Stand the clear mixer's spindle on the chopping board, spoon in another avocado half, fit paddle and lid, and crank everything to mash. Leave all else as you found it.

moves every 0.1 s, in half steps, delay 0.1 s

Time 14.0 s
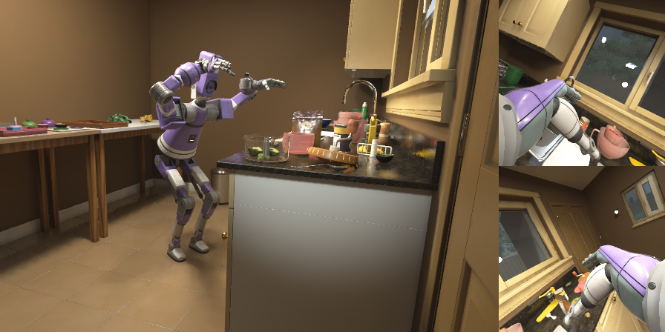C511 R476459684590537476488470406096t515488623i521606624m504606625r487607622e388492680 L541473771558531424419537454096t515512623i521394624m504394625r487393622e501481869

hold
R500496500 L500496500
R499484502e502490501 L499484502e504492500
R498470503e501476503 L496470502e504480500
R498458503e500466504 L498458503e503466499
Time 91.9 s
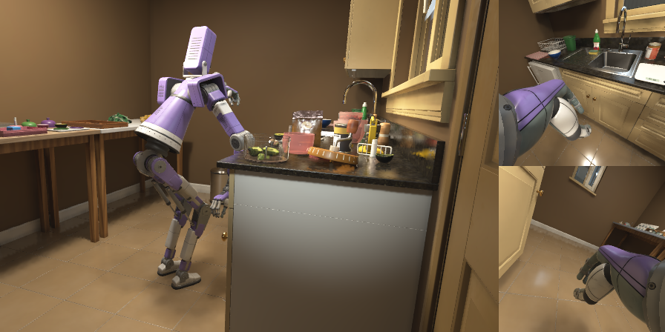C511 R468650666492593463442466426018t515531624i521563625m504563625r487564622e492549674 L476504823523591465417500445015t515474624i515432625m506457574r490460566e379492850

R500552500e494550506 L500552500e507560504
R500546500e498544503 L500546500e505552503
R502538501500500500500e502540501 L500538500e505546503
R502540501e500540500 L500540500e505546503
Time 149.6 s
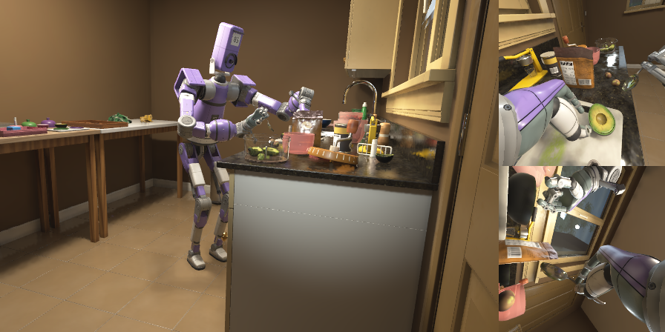C511 R519516648515492402565426516000t515539624i521552625m503553625r488548620e421533676 L561528671459591489472499596016t515475624i515432625m506457574r490460566e558511768

R539536513488504493500
R523538516493502496500
R512536516
R506532513
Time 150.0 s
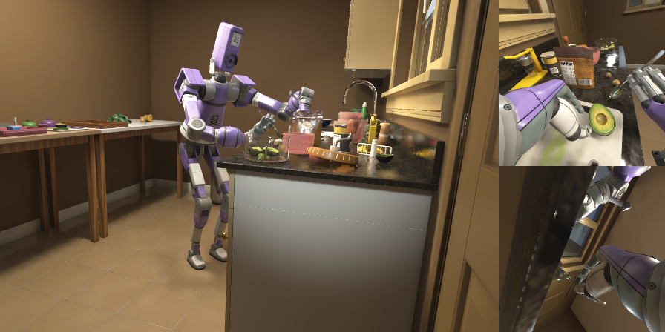C511 R527523651511481403561424522000t515539624i521552625m503553625r488548620e432537682 L561528671459591489472499596016t515475624i515432625m506457574r490460566e558511768

R504526509
R501520505
R501516503
R500510500
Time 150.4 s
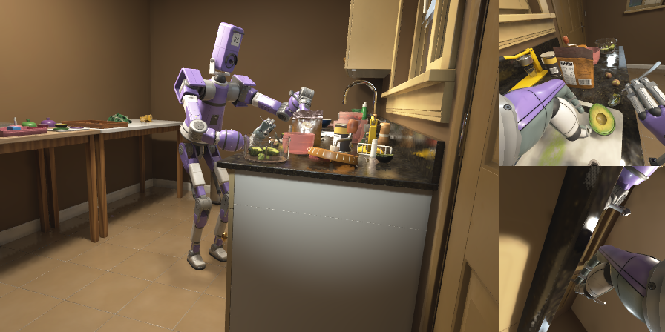C511 R528528653512481403561424522000t515539624i521552625m503553625r488548620e434539685 L561528671459591489472499596016t515475624i515432625m506457574r490460566e558511768

hold
hold
R502500504
R502500508499500502500
R502500508499502506500t501510497i499493498m501499500
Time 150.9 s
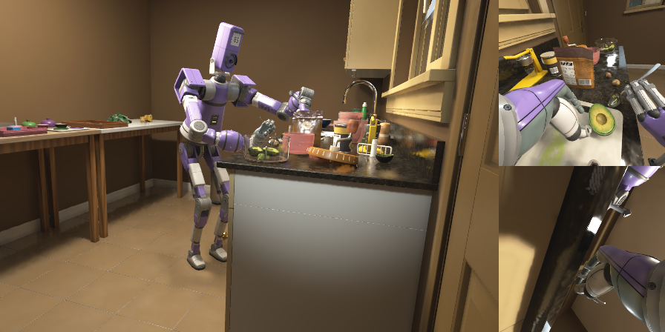C511 R528529653512481402561424522000t515539624i521552625m503553625r488548620e434539685 L561528671459591489472499596016t515475624i515432625m506457574r490460566e558511768

R501500503497502512500m501498499r500499499
R500500500498502515500
R500500500498502515500
R500500500499502513500i499491496r500503502
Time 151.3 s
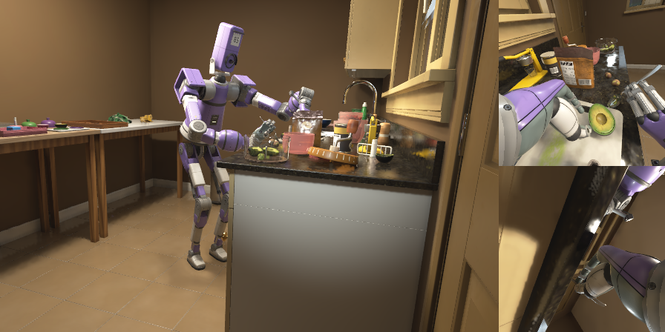C511 R529529654512481403567429522000t515540624i521553626m504553625r488548619e433539685 L561528671459591489472499596016t515475624i515432625m506457574r490460566e558511768

R499500497501502514500
R499498497503496511500
R498498499507492508500e482488483
R497498501509490505500
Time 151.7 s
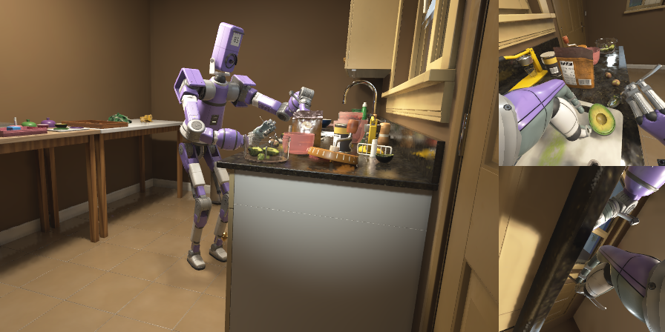C511 R529529654513482402573436522000t516540624i521553626m504552624r488550621e430539683 L561528671459591489472499596016t515475624i515432625m506457574r490460566e558511768

R497498501509488505500
R498500499510488503500
R498498499510488503500
R498498499510488503500
